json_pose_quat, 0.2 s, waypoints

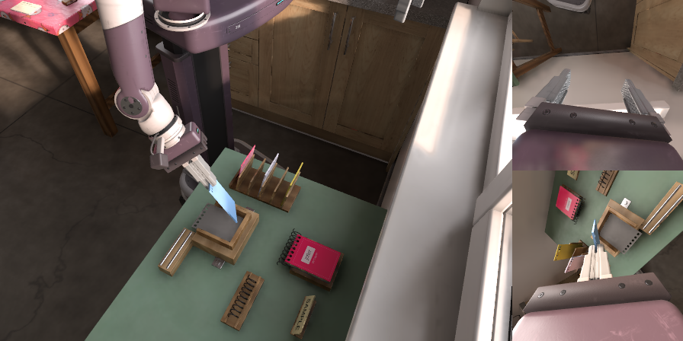R 349 -409 169, 53 16 -83, -46 -77 -45, 2. L 408 310 272, 0 0 -100, 0 100 0, 94. Base. Camera 723 -688 796, -40 46 -79, 75 66 0
{"right": {"position": [0.349, -0.409, 0.169], "rotation": [0.168, -0.910, 0.298, -0.236], "gripper": 0.002}, "left": {"position": [0.408, 0.310, 0.272], "rotation": [0.001, 0.000, -1.000, 0.001], "gripper": 0.094}, "base": [0.000, 0.000, 0.000]}

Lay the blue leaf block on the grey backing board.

{"right": {"position": [0.344, -0.428, 0.148], "rotation": [0.298, -0.737, 0.560, -0.232], "gripper": 0.000}, "left": {"rotation": [0.001, 0.000, -1.000, 0.000]}}
